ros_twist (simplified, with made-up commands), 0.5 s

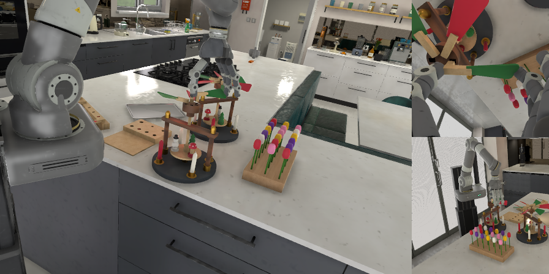R 578 85 284, -3 -8 -100, 100 -4 -3, 113, tips 0 -70 176, 30 94 176, 0 66 179, -30 94 176. Base. Camera -23 -698 569, 56 71 -43, 82 -56 14

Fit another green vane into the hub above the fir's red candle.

twist: {linear: {x: 0.002, y: -0.004, z: -0.026}, angular: {x: 0.05, y: 0.07, z: 0.01}}
gripper: {position: 0.098}
thumb: {thumb_x: 0.000, thumb_y: 0.000, thumb_z: 0.000}
index: {index_x: 0.000, index_y: 0.000, index_z: 0.000}
middle: {middle_x: 0.000, middle_y: 0.000, middle_z: 0.000}
ring: {ring_x: 0.000, ring_y: 0.000, ring_z: 0.000}
cmd_vel: {linear: {x: 0.000, y: 0.000}, angular: {z: 0.000}}
